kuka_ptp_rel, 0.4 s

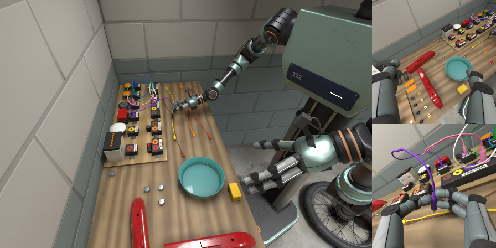R joints -40 44 99 81 26 84, 423 -487 73, 96 -16 -22, -25 -86 -45, 4, tips 0 -11 128, 12 9 130, -12 11 131. L joints 22 4 136 40 -109 60, 498 115 365, 56 -56 -61, -79 -57 -22, 126, tips 0 75 145, 12 -74 147, -12 -74 147. Torso joints 783. Base. Camera 763 257 710, -37 -64 -67, -88 48 2

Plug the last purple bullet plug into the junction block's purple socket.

R: PTP_REL {A1 7.61, A2 -7.50, A3 -3.58, A4 14.70, A5 14.69, A6 -35.28}
R: GRIP(0.0)
